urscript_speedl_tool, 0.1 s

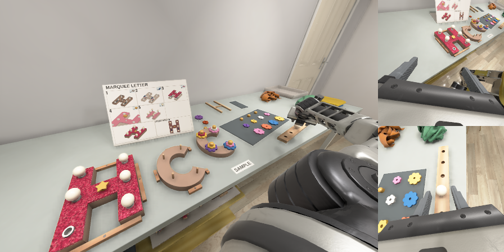R 593 332 585, 55 63 54, 70 -1 -71, 48. L -449 184 -95, 23 56 80, 96 0 -28, 110. Base. Head -44 32. Camera 405, 0 52 85, 100 0 0

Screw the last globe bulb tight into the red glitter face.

speedl(in_tool([-0.030, -0.010, 0.075, 0.00, 0.00, 0.00]), a=5) # right
rq_move(143) # right
speedl(in_tool([0.000, 0.000, 0.000, 0.00, 0.00, 0.00]), a=5) # left
rq_move(0) # left
set_base([0.000, 0.000, 0.00])
set_head([0.00, 0.00])
